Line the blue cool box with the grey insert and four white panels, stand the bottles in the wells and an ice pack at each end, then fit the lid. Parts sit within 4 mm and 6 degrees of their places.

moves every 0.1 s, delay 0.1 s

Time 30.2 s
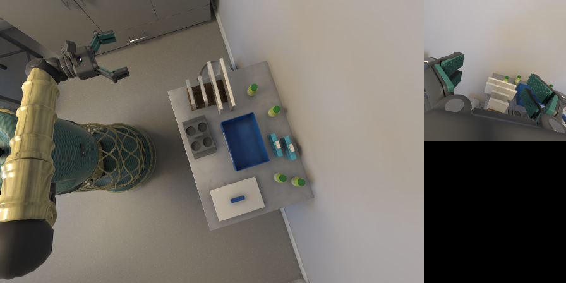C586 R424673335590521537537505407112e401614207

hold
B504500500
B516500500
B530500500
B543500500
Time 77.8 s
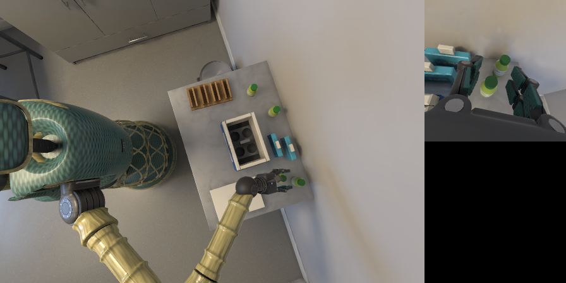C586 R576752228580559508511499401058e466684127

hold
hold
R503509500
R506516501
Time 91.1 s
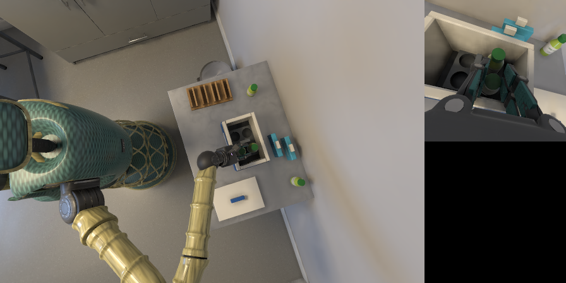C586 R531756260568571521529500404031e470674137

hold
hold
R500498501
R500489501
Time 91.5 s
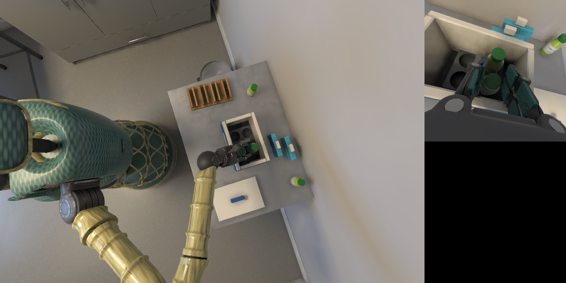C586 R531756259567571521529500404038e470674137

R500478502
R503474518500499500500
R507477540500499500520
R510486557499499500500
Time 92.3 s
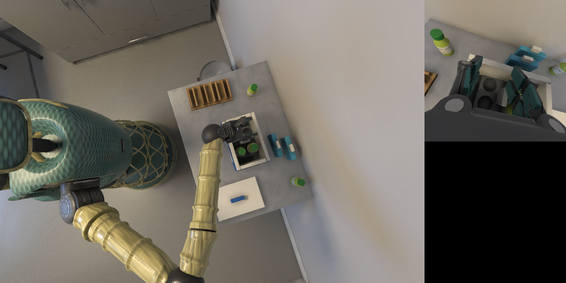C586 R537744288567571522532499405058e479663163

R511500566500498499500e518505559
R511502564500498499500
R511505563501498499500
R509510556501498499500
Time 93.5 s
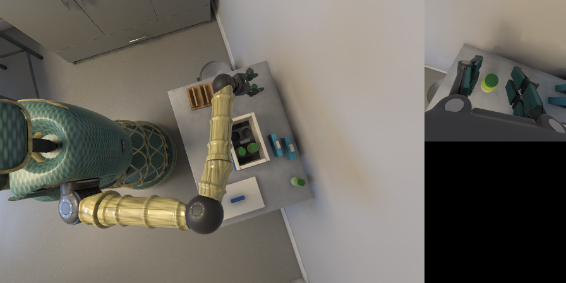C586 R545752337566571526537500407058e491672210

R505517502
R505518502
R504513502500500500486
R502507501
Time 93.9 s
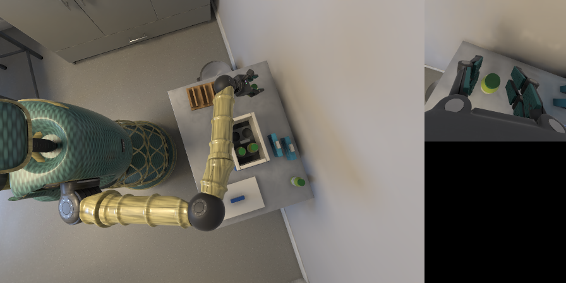C586 R547758337566571526537500407058e492675211

hold
hold
R500500500500500500476
hold
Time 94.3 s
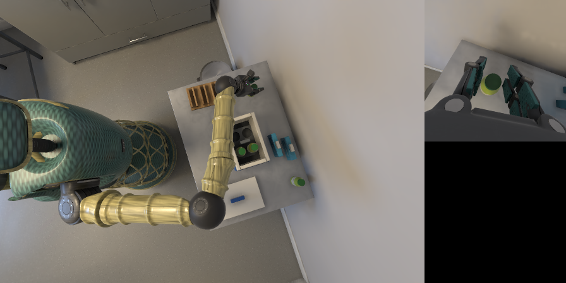C586 R548760337566571526537500407044e492676212

hold
hold
R500498500
R500487500
R499473499
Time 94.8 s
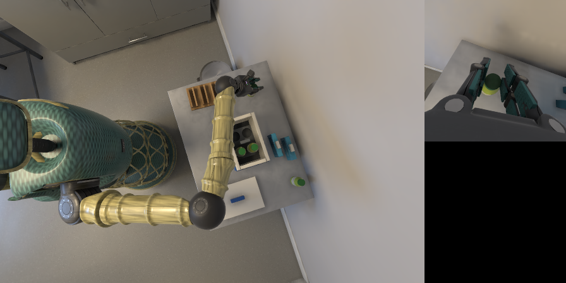C586 R548760337566571526537500407031e492676212

R497456495
R495444490500501500500
R493442480
R489446470500501500500
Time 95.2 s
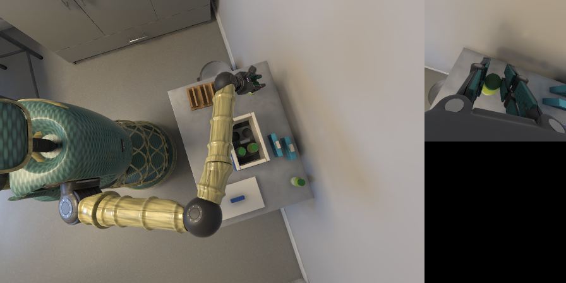C586 R546740334566571525536500407031e487663205

R485456458500502500500
R481467449
R479480443499502500500
R478489440499502501500e483493442
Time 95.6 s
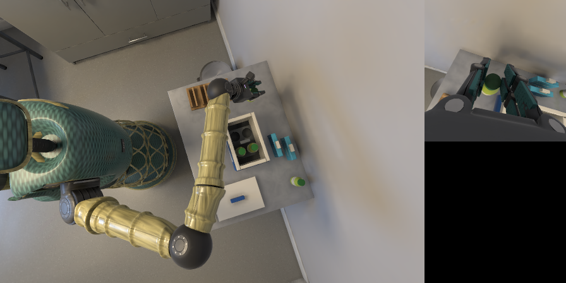C586 R539723316567570524534500406031e479654184

R478496439500503501500
R479500440500503501500
R481503447
R483506457499502500500
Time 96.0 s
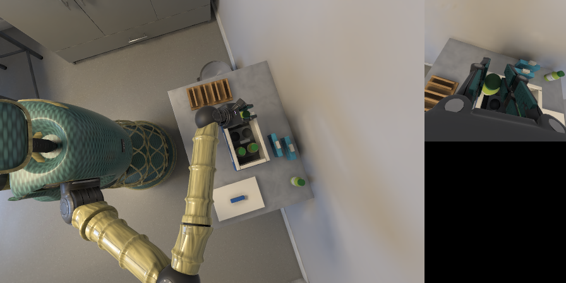C586 R530721290567571523531501405031e471654160

R489510470
R494511483
R498507493
hold
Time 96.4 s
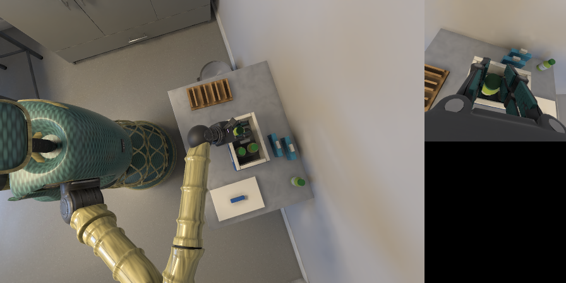C586 R526725279568571521530500405031e468655152

R499500500
hold
R500502500
R500512500
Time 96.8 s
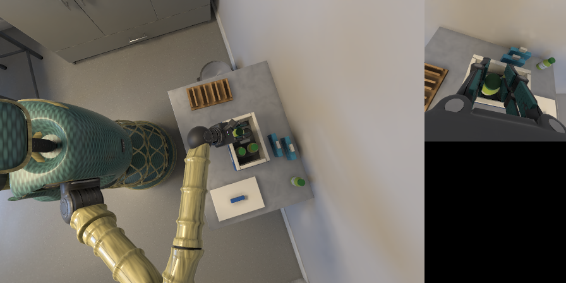C586 R525725279568571521530500405031e468655152

R500525501
R500536501
R499541501e515522505
R499539500
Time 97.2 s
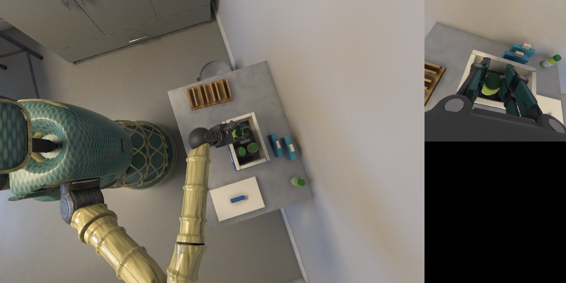C586 R526735279568571521530500405031e472659153

R499535500
R499525500
R499516500
R500512500
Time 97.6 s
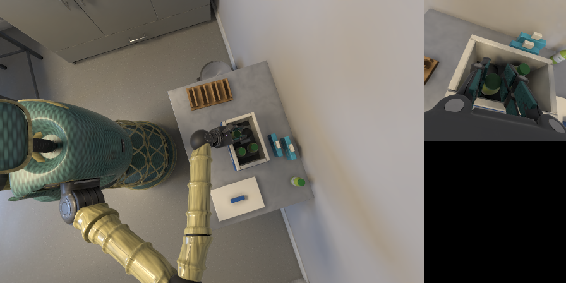C586 R526750279568571521530500405031e477667155

R500511500
R500510500
R499508500
R499505500
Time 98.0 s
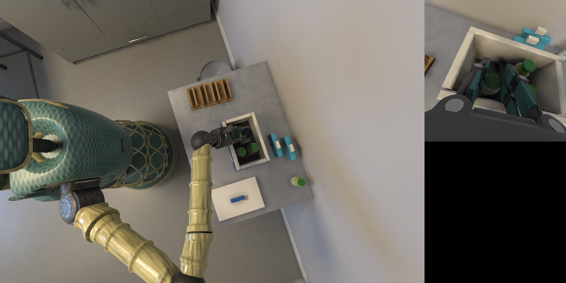C586 R526755279568571521530500405031e479670156

hold
hold
R500500500
hold
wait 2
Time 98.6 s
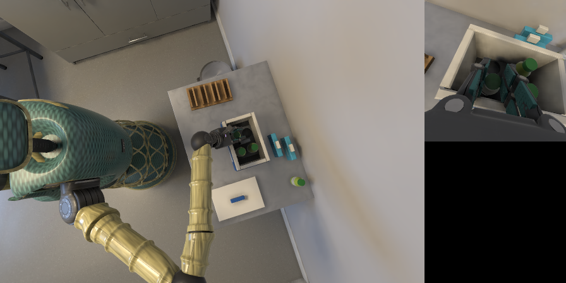C586 R525756279568571521530500405031e479671155

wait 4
R500500500500500500510
R500500500500500500507
hold
hold
R500497501
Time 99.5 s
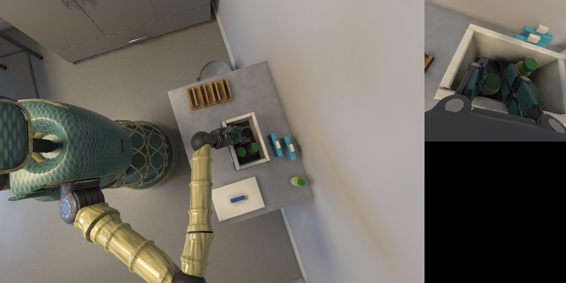C586 R525756279568571521530500405038e479671155

R500486501
R503475498500501500500
R515469488500502499500
R530471477500503498520
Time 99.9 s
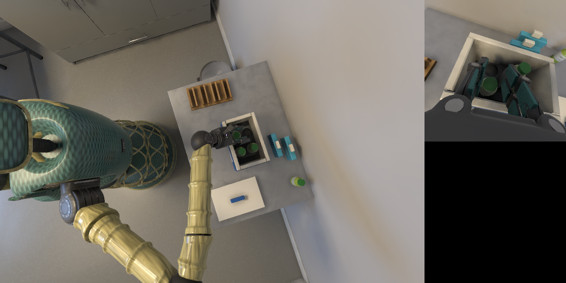C586 R527749278568570521529500404038e477668155

R542482467501504497500
R549492462501504497500
R550500461501504497500
R550504461501505496500
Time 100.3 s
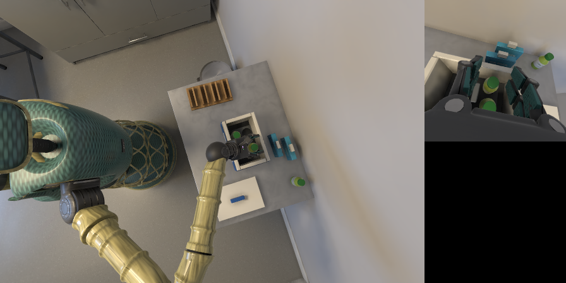C586 R545742263571568517524500403058e471667145

R551505460501505496500
R551506460500505496500
R550506460500505496500
R550506462501505496500e501518490
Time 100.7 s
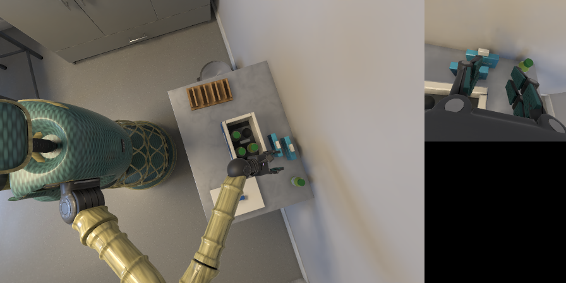C586 R567745246576564513517500401058e469673137

R551507461501505496500
R549510462500504496500
R542511468500504496500
R533512475500503497500
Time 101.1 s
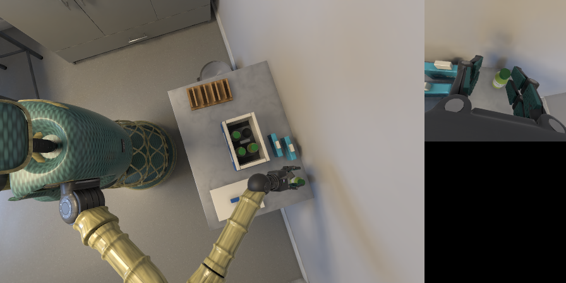C586 R590749228580560507509500400058e471681134

R522511484500502498500
R512510491
R505507497500501499500
hold
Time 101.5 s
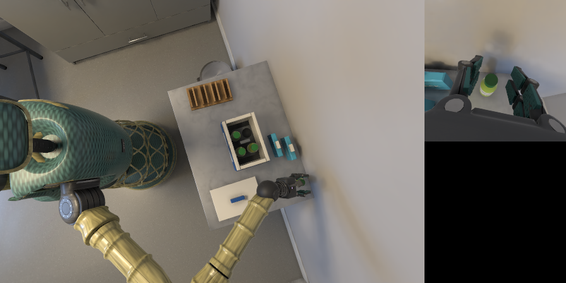C586 R597753222581559506508500400058e472684135

hold
hold
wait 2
R499499502
hold
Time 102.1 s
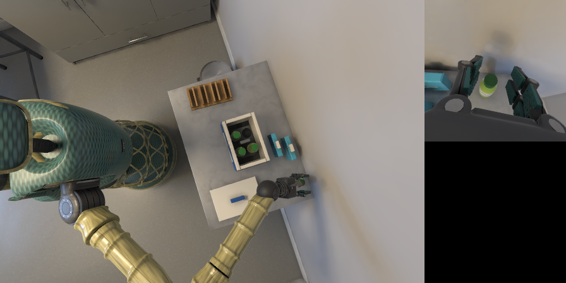C586 R597753222581558506507500400058e472685135

hold
hold
R503508501
R506516501
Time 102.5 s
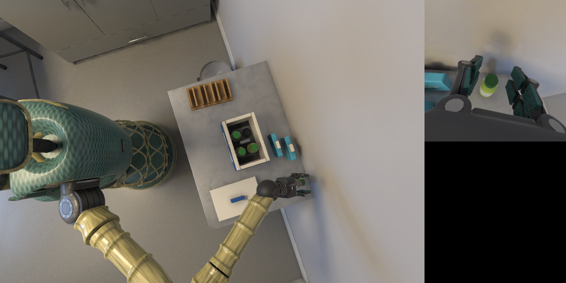C586 R597753223581558506507500400058e472685135

R507518501
R505514501500500500486
R502507500
hold
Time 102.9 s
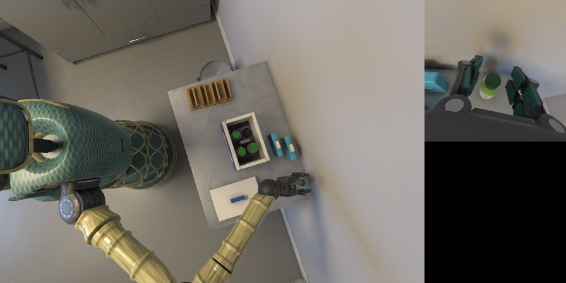C586 R599759223581558506507500400058e475688137

R500500500
R500500500500500500476
hold
hold
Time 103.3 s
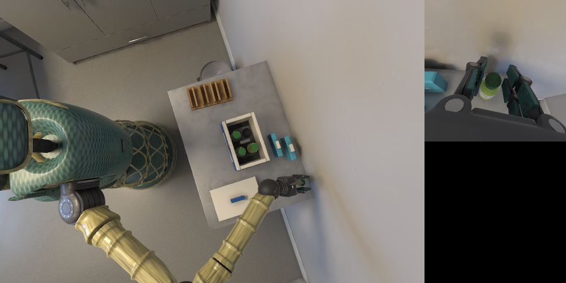C586 R600760223581558506507500400031e475688137

hold
R500497501
R499486501
R498471502
R493454507500499500500
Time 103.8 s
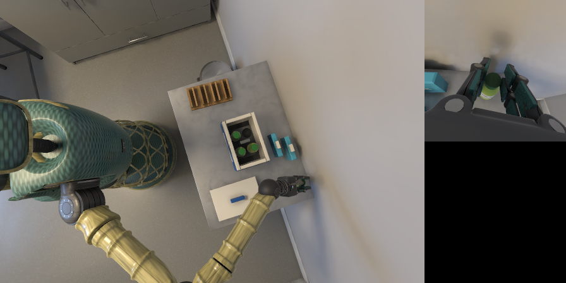C586 R599757223581558506507500400031e474685137

R487443514
R477444523500498500500
R468451532500496500500
R461463539500495499500
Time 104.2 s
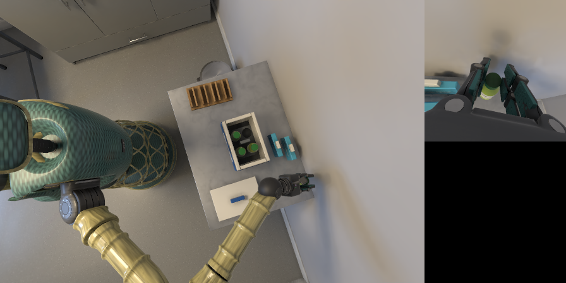C586 R594737228581558507509500400031e470676137

R457474544500495500500e496484506
R454484547500495500500
R452490548500495500500
R451494549500495500500
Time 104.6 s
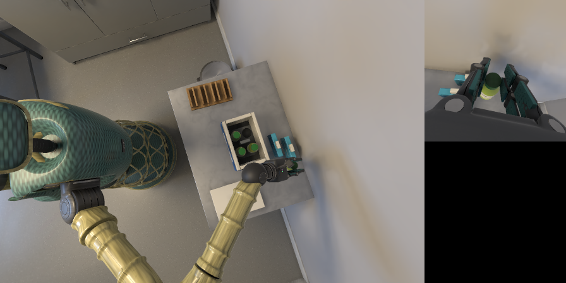C586 R576725246581558513516500401031e468668139

R451494549500495500500
R451496549500495501500
R453498547500495501500
R457500542500495500500
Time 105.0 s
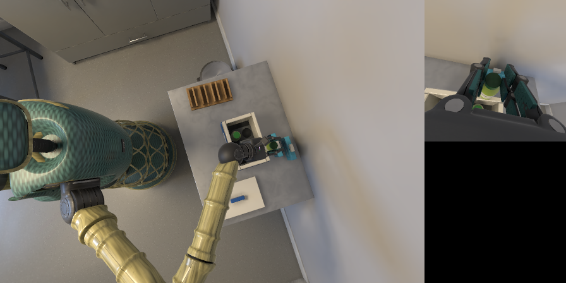C586 R556722266580558519523500403031e469662146

R464504536500495500500
R475507525
R485509515500498500500
R493506506
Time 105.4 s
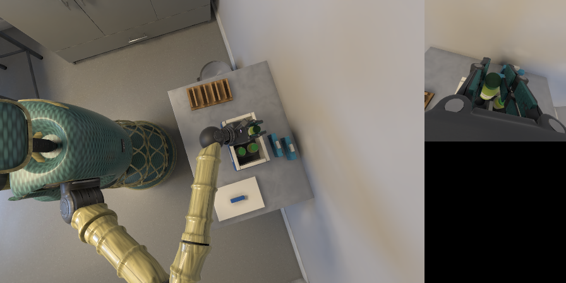C586 R541724281578558523528500404031e472658155

hold
hold
hold
R500512501
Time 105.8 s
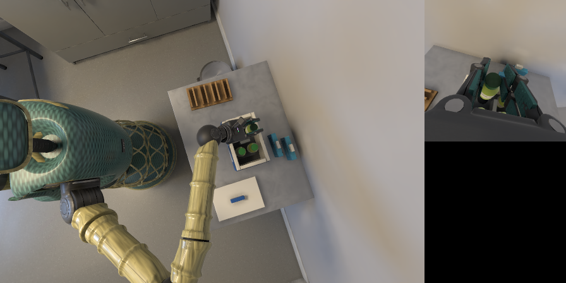C586 R539725283578558524529500404031e472658156

R500526501
R500537501e514522503
R500541500
R499540500
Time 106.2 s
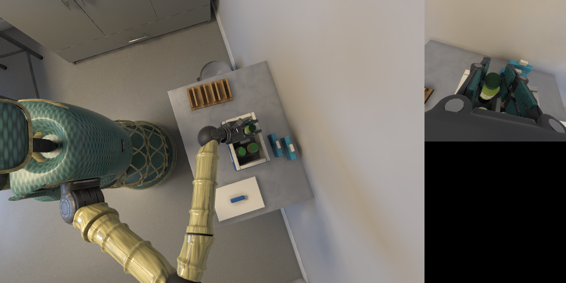C586 R539739283578558524529500404031e478666158

R498536500
R499525501
R499516500
R499512500
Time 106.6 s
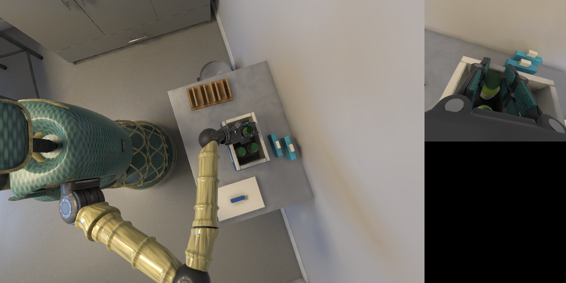C586 R539751283578558524529500404031e481673159

R499511500
R500510500
R500509500
R500505500
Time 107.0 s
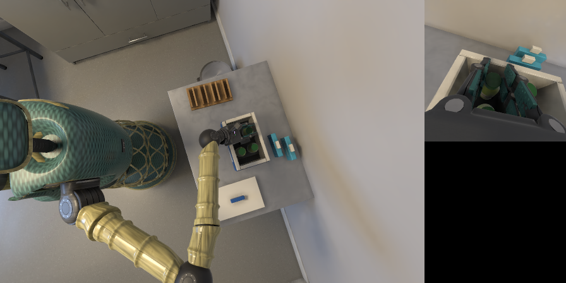C586 R539756283578558524529500404031e483676160

hold
hold
hold
R500501500500500500510
R500501500500500500507
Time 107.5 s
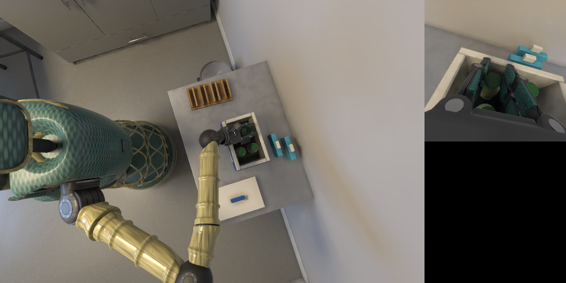C586 R539756283578557524529500404031e483676160

R500500501
hold
R499497500
R499489500
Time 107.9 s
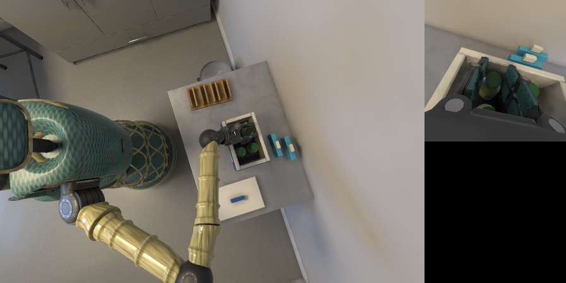C586 R539756283578557524529500404038e483676160

R502478499500500501500
R512470496498500504500
R524469491497500508518
R539481485496499514500
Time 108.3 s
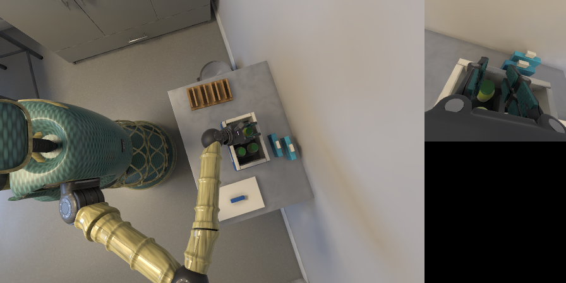C586 R542747282576561523529500404038e480671158

R549496480495499518500e497494499
R553507479494499518500e504504505
R551513480494499517500e510511511
R543514483495499515500
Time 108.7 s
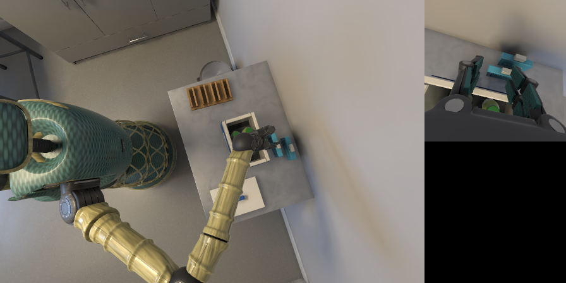C586 R563746273558579518531500405056e478667158

R533514487496499512500
R520515492497500507500
R511513496499500503500
R504507498500500501500
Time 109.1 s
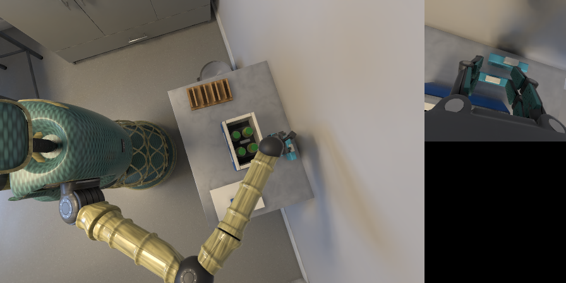C586 R576753268544588515532500405056e484674164

hold
hold
R499500501
R500501501
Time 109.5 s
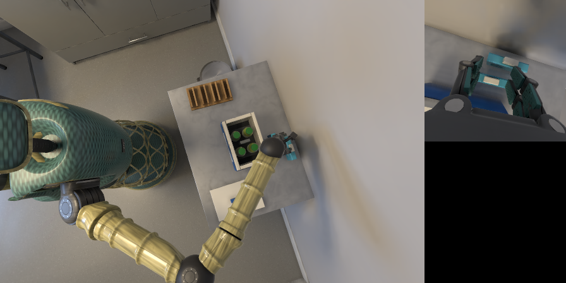C586 R576753268544588515532500405056e484675164

R501507501
R503514501
R503515502499500500500
R502511502499500500492
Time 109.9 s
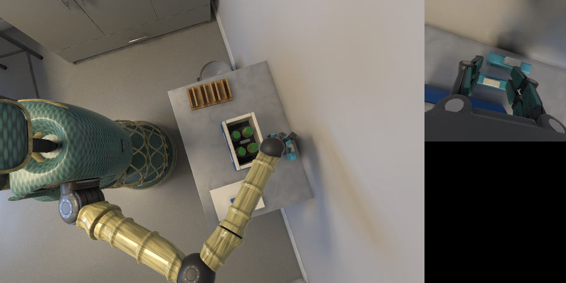C586 R577757268544588515531500405056e485676164

R501506502
hold
hold
R500500500500500500476
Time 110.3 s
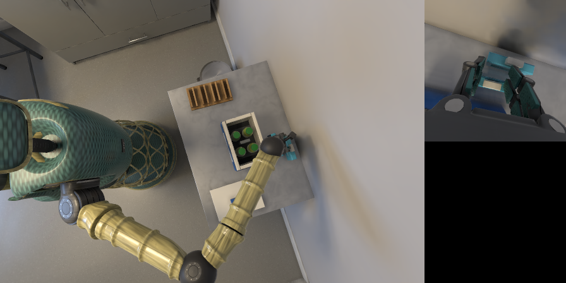C586 R578760269544589514532500405048e486677166

hold
hold
hold
R499498500
R499487500
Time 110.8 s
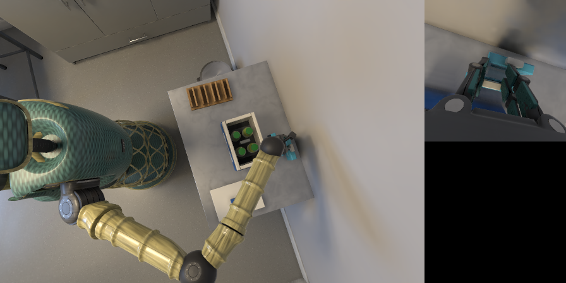C586 R578760269544589514532499405035e486677166

R500472500
R499453500500499500500
R497441500500496500500
R491436498500490500500
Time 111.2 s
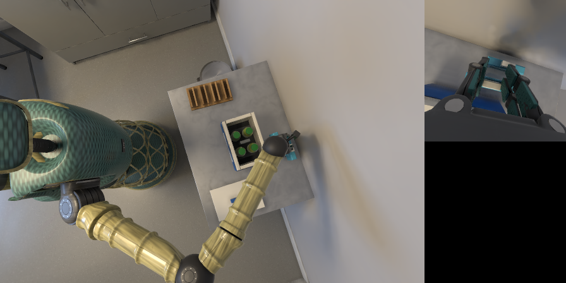C586 R577742268544589515534500406035e482670164

R485438495500483500500
R478448492501474500500
R472461490501466500500
R470477488500463500500
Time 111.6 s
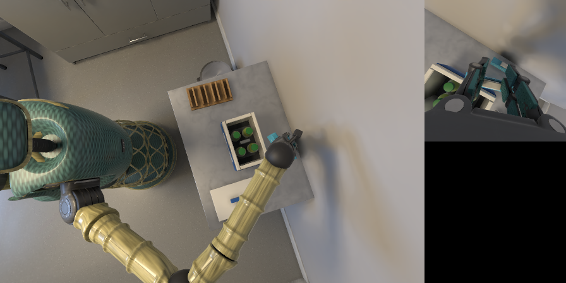C586 R570722266538588528559500419035e477667156

R468489488500462501500e495527468
R468499489500461501500
R468504488501461501500
R468506488501462501500
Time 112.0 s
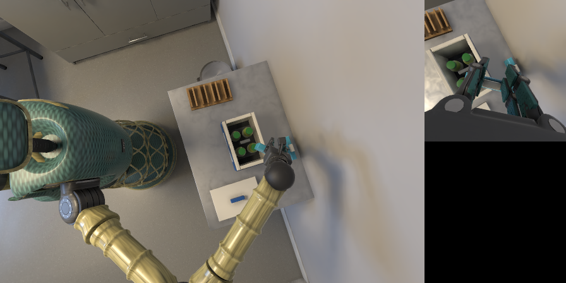C586 R556718261518588543593499463035e474676142

R468507488500463501500
R472509490500466501500
R476511492500471501500
R483513494500480500500
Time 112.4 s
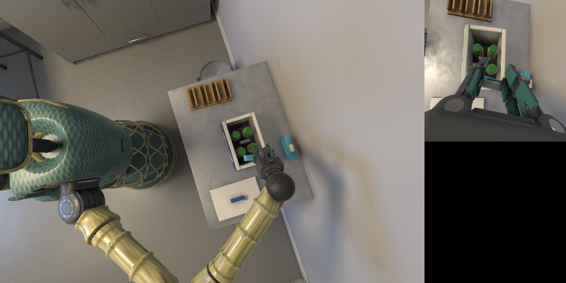C586 R544721256494588547599500514035e474686136

R489512496500487500500
R495507498
hold
R499500501
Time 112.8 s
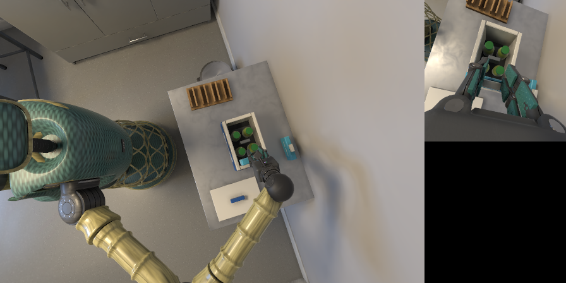C586 R540725254486588545596500529035e474690135

R499500501
hold
hold
R500510500499499500500
R499521500
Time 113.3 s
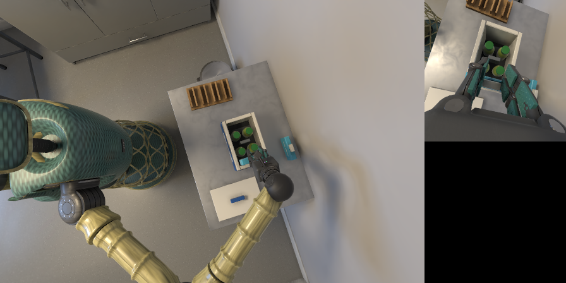C586 R540725255486588545596500529035e474690135

R500530500499500500500
R500534499
R499537499
R500538499
